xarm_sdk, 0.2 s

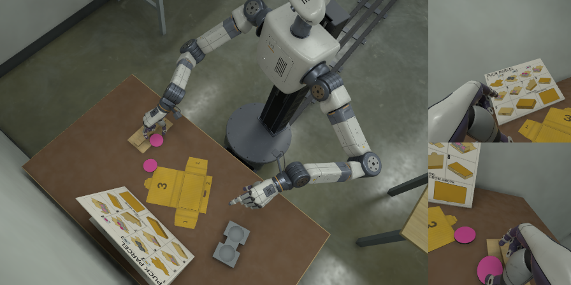R 697 -79 72, 16 27 -95, 96 -26 9, 39, tips 15 10 125, 15 84 125, 6 43 74, -10 40 66, -22 39 59. L 591 366 226, 56 -36 -75, -83 -18 -53, 64, tips 15 6 125, 15 -102 125, 6 -44 75, -10 -40 66, -21 -39 59. Base. Camera 879 485 1360, -27 -28 -92, -82 58 7
right.set_servo_cartesian([696.7, -79.1, 72.5, 174.6, -17.6, 76.2])
right.set_gripper_position(347)
right.move_thumb(15.2, 9.5, 124.6)
right.move_index(14.9, 84.0, 125.5)
right.move_middle(5.8, 43.4, 74.1)
right.move_ring(-9.9, 40.0, 65.8)
right.move_little(-21.7, 39.1, 59.2)
left.set_servo_cartesian([591.4, 365.7, 226.2, -144.5, -23.4, -93.6])
left.set_gripper_position(567)
left.move_thumb(15.3, 6.4, 124.7)
left.move_index(15.0, -101.6, 125.0)
left.move_middle(6.2, -43.6, 74.7)
left.move_ring(-10.2, -39.8, 65.9)
left.move_little(-21.1, -38.8, 59.3)
base.move(0.0, 0.0, 0.0)

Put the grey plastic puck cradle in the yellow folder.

right.set_servo_cartesian([696.7, -79.2, 72.9, 174.6, -17.6, 76.3])
right.set_gripper_position(355)
right.move_thumb(15.2, 8.7, 124.5)
right.move_index(14.9, 85.7, 125.5)
right.move_middle(5.8, 43.5, 74.9)
right.move_ring(-9.8, 40.2, 66.3)
right.move_little(-21.2, 39.8, 59.7)
left.set_servo_cartesian([602.3, 381.0, 208.5, -145.2, -16.0, -99.9])
left.set_gripper_position(512)
left.move_thumb(15.3, 4.8, 125.0)
left.move_index(15.0, -96.4, 126.5)
left.move_middle(6.2, -43.7, 74.1)
left.move_ring(-10.3, -40.3, 65.3)
left.move_little(-20.7, -38.8, 59.4)
base.move(-0.2, -0.1, 0.0)
